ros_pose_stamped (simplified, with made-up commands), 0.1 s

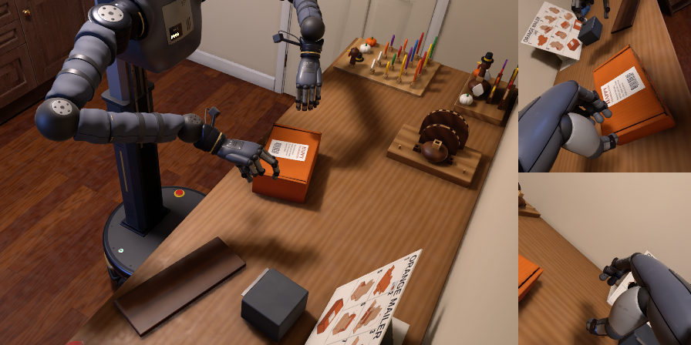R 544 -226 177, 48 13 -87, 84 24 49, 60, tips 15 9 125, 24 84 126, 6 84 125, -10 40 66, -22 39 60. L 480 123 173, 6 -1 -100, -40 92 -3, 24, tips 15 -27 125, 21 -66 125, 4 -66 125, -12 -66 121, -27 -68 109. Base. Camera 999 -1115 1118, -34 65 -68, 86 51 6
right_pose: {position: {x: 0.5436, y: -0.2265, z: 0.1768}, orientation: {x: 0.584, y: 0.770, z: 0.202, w: 0.157}}
right_gripper: {position: 0.0599}
right_thumb: {thumb_x: 0.0147, thumb_y: 0.0091, thumb_z: 0.1247}
right_index: {index_x: 0.0240, index_y: 0.0840, index_z: 0.1258}
right_middle: {middle_x: 0.0063, middle_y: 0.0841, middle_z: 0.1252}
right_ring: {ring_x: -0.0101, ring_y: 0.0399, ring_z: 0.0658}
right_little: {little_x: -0.0216, little_y: 0.0389, little_z: 0.0597}
left_pose: {position: {x: 0.4801, y: 0.1227, z: 0.1734}, orientation: {x: -0.205, y: 0.978, z: -0.012, w: 0.026}}
left_gripper: {position: 0.0239}
left_thumb: {thumb_x: 0.0149, thumb_y: -0.0270, thumb_z: 0.1248}
left_index: {index_x: 0.0213, index_y: -0.0658, index_z: 0.1251}
left_middle: {middle_x: 0.0039, middle_y: -0.0659, middle_z: 0.1254}
left_ring: {ring_x: -0.0121, ring_y: -0.0663, ring_z: 0.1215}
left_little: {little_x: -0.0274, little_y: -0.0684, little_z: 0.1095}
base: {forward: 0.0000, left: 0.0000, turn_left: 0.000}

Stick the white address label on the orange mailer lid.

right_pose: {position: {x: 0.5441, y: -0.2270, z: 0.1763}, orientation: {x: 0.584, y: 0.770, z: 0.203, w: 0.156}}
right_gripper: {position: 0.0602}
right_thumb: {thumb_x: 0.0148, thumb_y: 0.0090, thumb_z: 0.1247}
right_index: {index_x: 0.0240, index_y: 0.0842, index_z: 0.1258}
right_middle: {middle_x: 0.0063, middle_y: 0.0842, middle_z: 0.1252}
right_ring: {ring_x: -0.0101, ring_y: 0.0399, ring_z: 0.0657}
right_little: {little_x: -0.0214, little_y: 0.0389, little_z: 0.0598}
left_pose: {position: {x: 0.5097, y: 0.0828, z: 0.1603}, orientation: {x: -0.205, y: 0.978, z: -0.012, w: 0.028}}
left_gripper: {position: 0.0236}
left_thumb: {thumb_x: 0.0150, thumb_y: -0.0272, thumb_z: 0.1240}
left_index: {index_x: 0.0213, index_y: -0.0659, index_z: 0.1256}
left_middle: {middle_x: 0.0039, middle_y: -0.0656, middle_z: 0.1254}
left_little: {little_x: -0.0275, little_y: -0.0685, little_z: 0.1095}
